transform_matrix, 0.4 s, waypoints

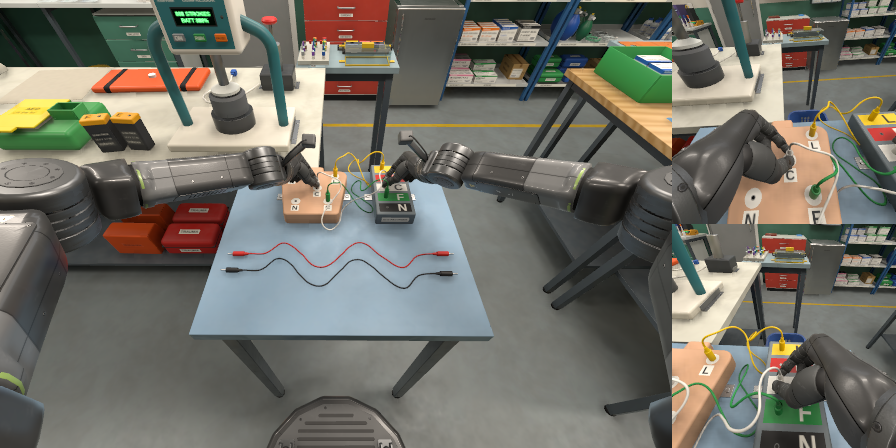R 647 -136 63, 16 54 -83, 96 -27 0, 0, tips 17 35 124, 17 55 125, 7 45 63, -10 43 55, -22 42 51. L 641 56 66, 17 -52 -84, -96 -26 -4, 0, tips 15 -37 123, 16 -56 125, 7 -45 63, -10 -42 56, -22 -42 51. Base. Head 0 49. Camera 76 0 558, 65 0 -76, 0 -100 0
right matrix: 0.225 0.962 0.156 0.647 0.795 -0.274 0.541 -0.136 0.563 0.002 -0.826 0.063; gripper: 0.000; thumb: 0.017 0.035 0.124; index: 0.017 0.055 0.125; middle: 0.007 0.045 0.063; ring: -0.010 0.043 0.055; little: -0.022 0.042 0.051
left matrix: 0.199 -0.965 0.173 0.641 -0.813 -0.261 -0.521 0.056 0.547 -0.037 -0.836 0.066; gripper: 0.000; thumb: 0.015 -0.037 0.123; index: 0.016 -0.056 0.125; middle: 0.007 -0.045 0.063; ring: -0.010 -0.042 0.056; little: -0.022 -0.042 0.051
base: 0.000 0.000 0.000
head: 0.000 0.857

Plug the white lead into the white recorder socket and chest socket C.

right matrix: 0.230 0.962 0.147 0.647 0.802 -0.273 0.532 -0.134 0.552 -0.004 -0.834 0.063; gripper: 0.001; thumb: 0.017 0.034 0.124; index: 0.017 0.056 0.125; middle: 0.007 0.044 0.063; ring: -0.010 0.044 0.055; little: -0.021 0.040 0.052
left matrix: 0.197 -0.965 0.174 0.641 -0.813 -0.259 -0.522 0.055 0.548 -0.039 -0.835 0.067; thumb: 0.015 -0.036 0.123; index: 0.016 -0.058 0.125; middle: 0.007 -0.044 0.063; ring: -0.010 -0.043 0.056; little: -0.021 -0.042 0.051
head: -0.002 0.855
